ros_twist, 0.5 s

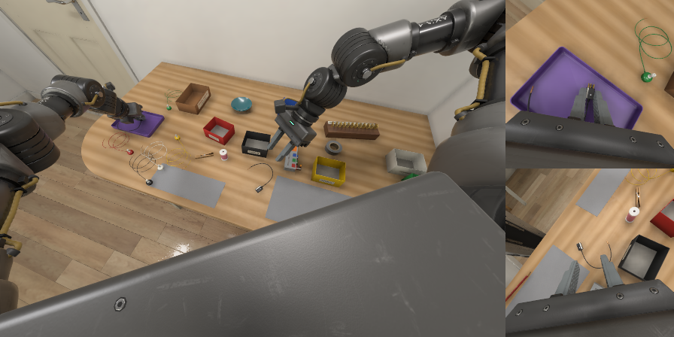R 384 -179 136, -11 53 -84, 98 18 -1, 40. L 814 288 21, 54 -9 -84, -17 -99 0, 15. Base. Head -17 60. Camera 114 -20 560, 48 -15 -87, -30 -95 0

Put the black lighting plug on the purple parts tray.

right_twist: {linear: {x: 0.000, y: 0.000, z: 0.000}, angular: {x: 0.00, y: 0.00, z: 0.00}}
right_gripper: {position: 0.040}
left_twist: {linear: {x: 0.000, y: 0.001, z: 0.003}, angular: {x: 0.00, y: 0.00, z: 0.00}}
left_gripper: {position: 0.030}
cmd_vel: {linear: {x: 0.000, y: 0.000}, angular: {z: 0.000}}
head: {pan: 0.00, tilt: 0.00}
